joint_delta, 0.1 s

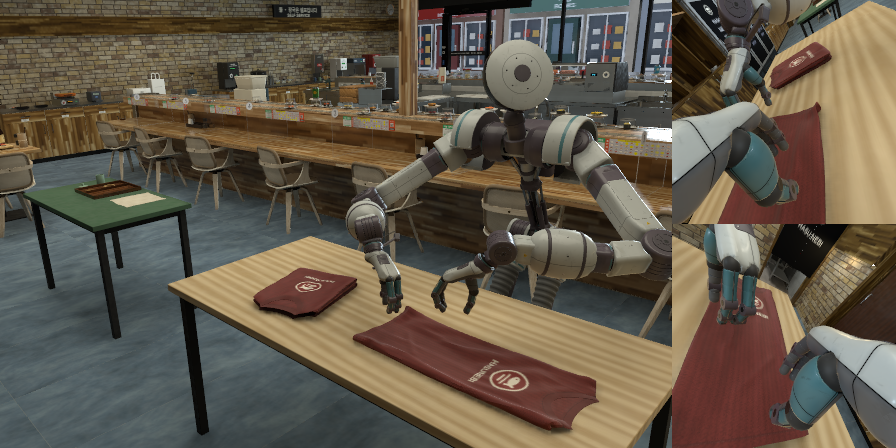R joints 75 38 -57 96 71 -57 -19, 753 -54 115, 5 7 -100, 47 88 9, 51, tips 21 22 153, 30 93 154, 6 93 155. L joints 67 51 -55 114 69 -56 -12, 633 112 114, 4 -5 -100, -46 89 -6, 51, tips 21 -22 153, 30 -93 155, 6 -94 154. Torso joints 451. Base. Camera 2004 1026 909, -66 -69 -30, -72 70 -4

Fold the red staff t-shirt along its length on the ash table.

R524463489442543477414500t500500500i500500500m500500500 L521469485470544478427499t500500500i500500500m500500500 B500500500
